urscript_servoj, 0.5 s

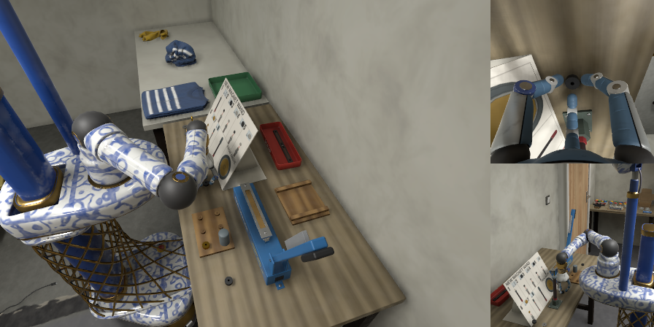R joints 59 96 72 136 -107 83 -64, 358 37 786, 0 -1 -100, -80 60 0, 33, tips 0 -24 147, 21 12 147, -21 12 146. Torso joints 580. Base. Camera 294 -781 1642, 20 70 -69, 95 -30 -2
servoj([1.0301, 1.6808, 1.2601, 2.3665, -1.8726, 1.4426, -1.1212])
rq_move(196)
set_thumb([0.000, -0.024, 0.147])
set_index([0.021, 0.012, 0.147])
set_middle([-0.021, 0.012, 0.146])
set_torso([0.580])
set_base([0.000, 0.000, 0.0000])

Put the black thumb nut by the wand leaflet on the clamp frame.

servoj([1.0311, 1.7076, 1.2283, 2.3489, -1.9133, 1.4351, -1.1288])
set_middle([-0.021, 0.012, 0.147])
set_base([0.000, 0.000, -0.0001])
